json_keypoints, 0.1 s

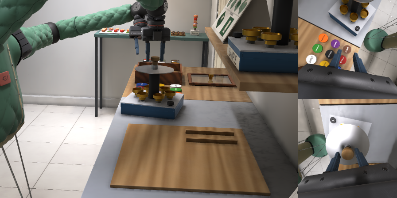R 640 326 221, 0 1 -100, 97 22 0, 46. L 571 599 198, 12 -47 -88, -97 -25 1, 37. Base. Camera 712 -1442 547, -5 96 -27, 100 6 3
{"right": {"points": [640.0, 324.6, 341.2, 608.2, 318.7, 221.1, 672.2, 333.3, 221.3]}, "left": {"points": [556.6, 655.3, 303.0, 543.1, 592.3, 197.9, 597.9, 606.6, 197.5]}, "base": [0.0, 0.0, 0.000]}

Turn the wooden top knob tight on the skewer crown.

{"right": {"points": [641.1, 324.9, 340.1, 614.8, 305.8, 220.0, 666.5, 346.3, 220.2]}, "left": {"points": [557.0, 655.0, 303.0, 543.5, 592.0, 197.9, 598.3, 606.3, 197.5]}}
